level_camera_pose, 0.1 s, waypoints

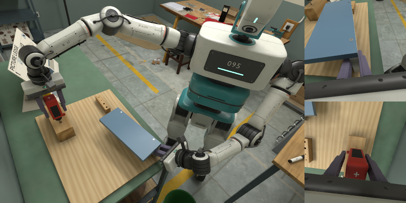R -350 597 499, 1 100 0, -79 0 -61, 60. L 73 713 418, -60 58 55, 67 0 74, 18. Base. Camera 757, 7 70 71, 99 -10 0
R413649375501600500421500439060 L518678355440558555567500574018 B500500500

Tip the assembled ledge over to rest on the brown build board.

R414649373 L518678355439558554567501574000
